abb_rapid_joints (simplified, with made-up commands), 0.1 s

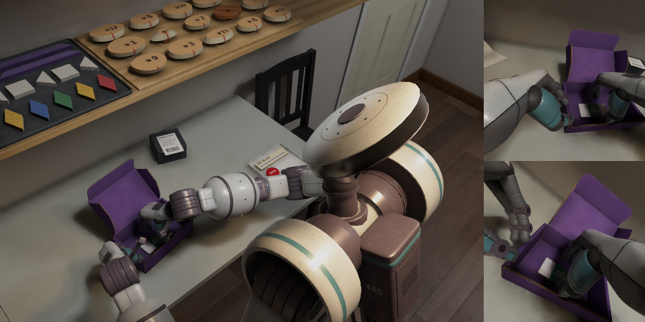R joints 63 18 -67 110 12 -92 64, 616 119 844, 1 0 -100, 99 11 1, 59, tips 21 17 153, 30 97 155, 6 97 154. L joints 16 25 7 126 42 -76 42, 577 238 882, 7 -61 -79, -96 -25 11, 23, tips 27 -35 153, 30 -77 154, 6 -81 155. Torso joints 492. Base. Camera -151 662 2087, 45 -56 -69, -73 -67 7
T_ROB_R: MoveAbsJ [62.7,17.5,-67.0,110.2,11.7,-92.1,63.9], v10, fine, tool0;
T_ROB_R: g_MoveTo 59.3;
T_ROB_R: Set_thumb [21.3,17.4,153.1];
T_ROB_R: Set_index [30.0,96.9,154.7];
T_ROB_R: Set_middle [5.7,97.3,154.4];
T_ROB_L: MoveAbsJ [16.2,25.2,6.6,125.9,42.3,-75.5,41.9], v10, fine, tool0;
T_ROB_L: g_MoveTo 23.5;
T_ROB_L: Set_thumb [26.8,-35.0,153.0];
T_ROB_L: Set_index [29.8,-77.0,153.6];
T_ROB_L: Set_middle [6.2,-80.9,154.5];
Set_torso [491.6];
Set_base [0.0,0.0,0.0];

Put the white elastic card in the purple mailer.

T_ROB_R: MoveAbsJ [65.3,17.6,-65.1,113.0,14.8,-96.0,63.1], v300, fine, tool0;
T_ROB_R: g_MoveTo 59.4;
T_ROB_R: Set_thumb [21.3,17.9,153.1];
T_ROB_R: Set_index [30.0,96.6,154.7];
T_ROB_R: Set_middle [5.7,97.4,154.3];
T_ROB_L: MoveAbsJ [15.8,24.5,5.8,125.3,40.7,-74.3,41.4], v80, fine, tool0;
T_ROB_L: g_MoveTo 24.4;
T_ROB_L: Set_thumb [21.4,-35.4,153.1];
T_ROB_L: Set_index [29.9,-80.2,154.6];
T_ROB_L: Set_middle [6.2,-80.8,154.6];
